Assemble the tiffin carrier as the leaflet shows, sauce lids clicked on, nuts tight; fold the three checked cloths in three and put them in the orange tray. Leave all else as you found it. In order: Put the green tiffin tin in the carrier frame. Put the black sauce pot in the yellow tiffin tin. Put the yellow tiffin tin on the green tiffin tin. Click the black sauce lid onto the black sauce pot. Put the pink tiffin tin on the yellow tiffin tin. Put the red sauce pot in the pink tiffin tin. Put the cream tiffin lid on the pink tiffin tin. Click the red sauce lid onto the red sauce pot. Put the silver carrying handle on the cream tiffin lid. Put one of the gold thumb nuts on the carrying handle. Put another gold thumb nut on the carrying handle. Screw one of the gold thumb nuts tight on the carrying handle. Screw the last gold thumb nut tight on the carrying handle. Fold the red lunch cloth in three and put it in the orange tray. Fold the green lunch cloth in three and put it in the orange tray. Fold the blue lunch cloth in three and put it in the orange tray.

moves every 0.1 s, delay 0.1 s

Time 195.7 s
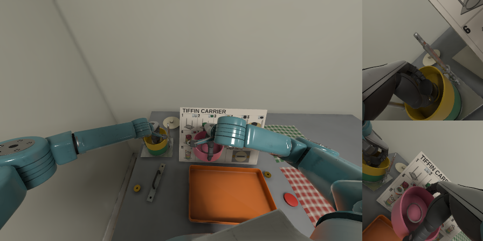C544 R527604325500600500506500600096t516478617i522613620m504611624e594581297 L465632356499600504499504400042t515482624i522426625m504425624e413562283 E485544

L499509500
L499510500
L499511499
hold
L499512499
hold
L499513499
hold
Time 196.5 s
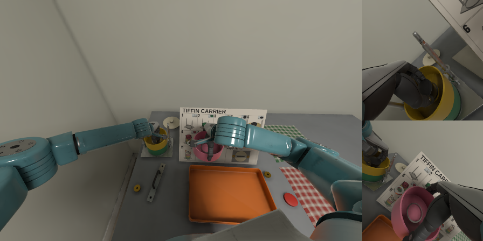C544 R526604327500600500505500600096t516478617i522613620m504611624e594581299 L465632357500600504500504400042t515482624i522426625m504425624e413561284 E485544

L499514499
hold
L499514499
L498515499
L498515499
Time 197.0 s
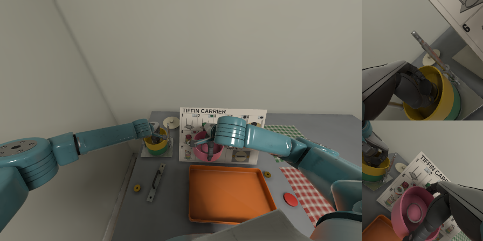C544 R526604327500600500505500600096t516478617i522613620m504611624e594581299 L465632357500600504500504400042t515483624i521427625m504426624e414562284 E485544

L498515499
L498511500i499518495m500512498
Lt502470491i499517495
hold
hold
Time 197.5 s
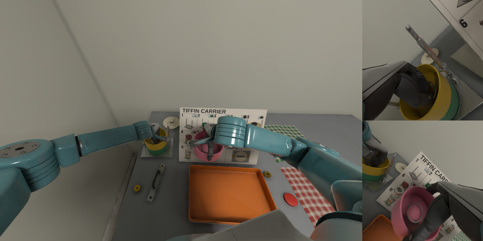C544 R526604327500600500505500600096t516478617i522613620m504611624e594580299 L465634357500600504500504400035t516478624i521430625m504427624e414563283 E485544

L497506500t501476494i499513497m501508499
L497505500t500481496i499510498m501507499
L497504500t500484497i499508499m501506500
Lt500489498i499505499m500504499
L497504500t500496500i500502500m500502500
Lt500500499i500500499m500500499
Lt500501500i500499500m500499500
L497503499t500501500i500498500m500498500
Lt500501500i500498500m500497500
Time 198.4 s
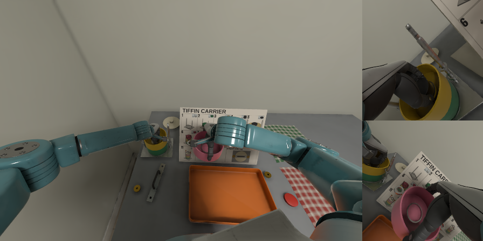C544 R527604325500600500506500600096t516478617i522613620m504611624e594581297 L465635356499600503499503400039t516481624i522428625m504426624e414564283 E485544

L498502500t500505500i500494500m500494500
Lt499506500i500493500m500492500
Lt498506501m500491501
Lt499502501m500492501
Li499500500m500492501
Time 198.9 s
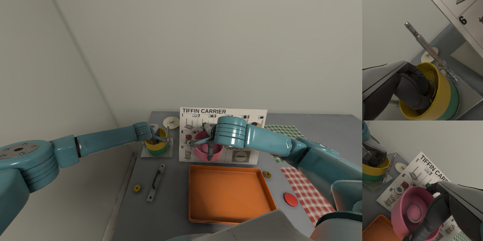C544 R527604325500600500506500600096t516478617i522613620m504611624e594581297 L465636355499600503499503400053t515488624i522420625m504420625e414564283 E485544

Lt500498500
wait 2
L499498503m499495500
L499496503
L499493503
L499491502
L499491502
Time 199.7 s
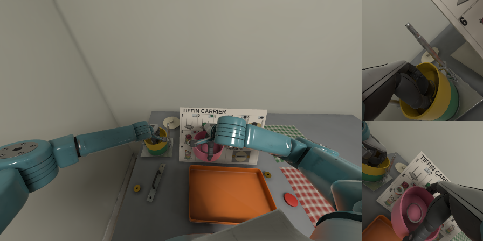C544 R527604325500600500506500600096t516478617i522613620m504611624e594581297 L465635355499600503499503400052t515486625i521421625m504418626e413563283 E485544

L500491502
L500491502m500498500
L500491501
L500492500
L500492500m500501500
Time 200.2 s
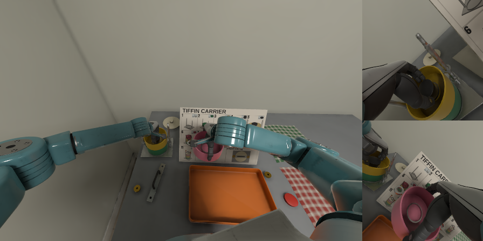C544 R527604325500600500506500600096t516478617i522613620m504611624e594581297 L465630356499600503499503400053t515486625i521421625m504415626e412561283 E485544

L500493500m500504500
L500495500m500505500
hold
hold
hold
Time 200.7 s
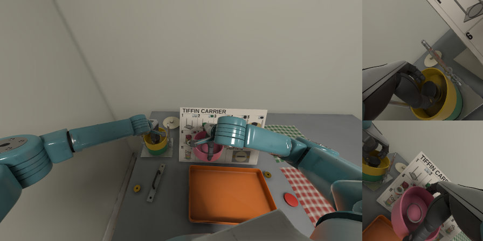C544 R527604325500600500506500600096t516478617i522613620m504611624e594581297 L465628356499600503499503400051t515486624i521421625m504419626e411560283 E485544

L500494500e499493502
L500487500
L500479500
L500473499
L499468494
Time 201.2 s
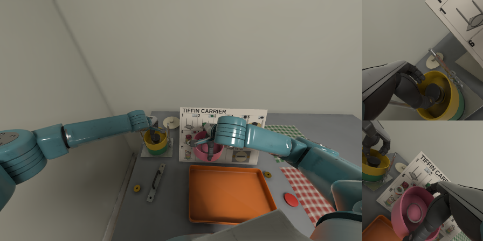C544 R527604325500600500506500600096t516478617i522613620m504611624e594581297 L465621356499600503499503400051t515486624i521421625m504420626e410556283 E485544

L497466488
L494471478499500500500e481480493
L492477470498500500500
L490481467497500500500
L488483467
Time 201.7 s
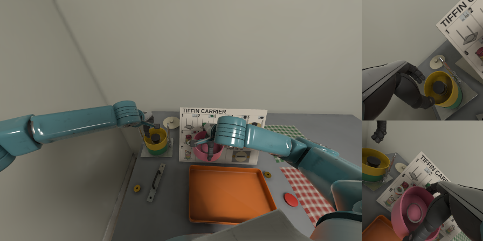C544 R527604325500600500506500600096t516478617i522613620m504611624e594581297 L462606345499600502499502400051t515486624i521421625m504420626e402547281 E485544

L481486471498501500500
L473488477
L466491483499502500500
L463493488e471491472
L462494490499502500500
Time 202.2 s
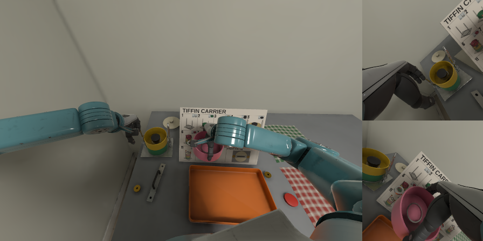C544 R527604325500600500506500600096t516478617i522613620m504611624e594581297 L447599332499600500497500400051t515486624i521421625m504420626e385542267 E485544

L462494490499502500500
L465495491500502500500
L470495492
L477496495500501500500
L485497497
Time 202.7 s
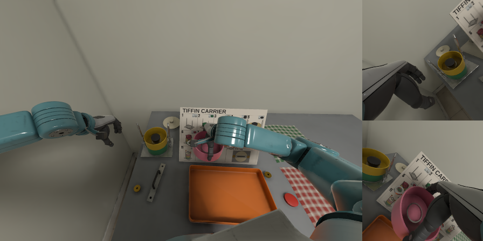C544 R527604325500600500506500600096t516478617i522613620m504611624e594581297 L430596328500600500494500400051t515486624i521421625m504420626e375540254 E485544

L492499498
hold
hold
hold
R495497502
R490494503
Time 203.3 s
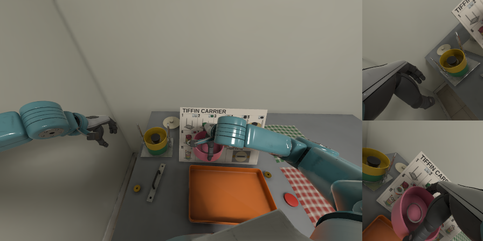C544 R527604325500600500506500600096t516478617i522613620m504611624e594581297 L428596328500600500494500400051t515486624i521421625m504420626e374540252 E485544

R483491506e485489517
R478489508e483477525
R474485510e478472528
R471484511e473474527
R468483511e470476524
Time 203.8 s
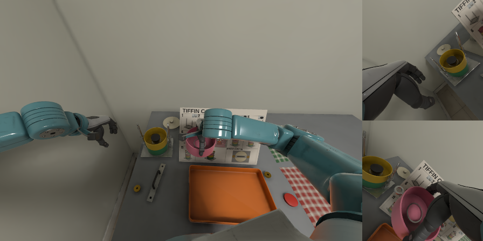C544 R518600329501600500506500600096t516478617i522613620m504611624e585575307 L428596328500600500494500400051t515486624i521421625m504420626e374540252 E485544

R468483511e469479519
R468482511e470479516
R468484512e472475515
R468487514e474472513
R468490515e475472510
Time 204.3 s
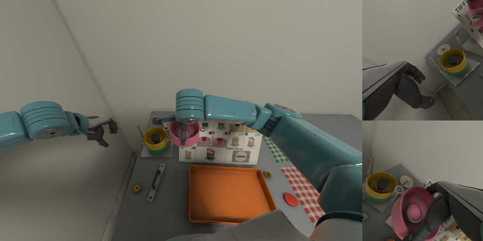C544 R501591335501600500506500600096t516478617i522613620m504611624e569562317 L428596328500600500494500400051t515486624i521421625m504420626e374540252 E485544

R468494516501499501500e476472508
R468497517e476474506
R468498518501499501500e474483503
R467497519e472491500
R467498518501499501500e471496498
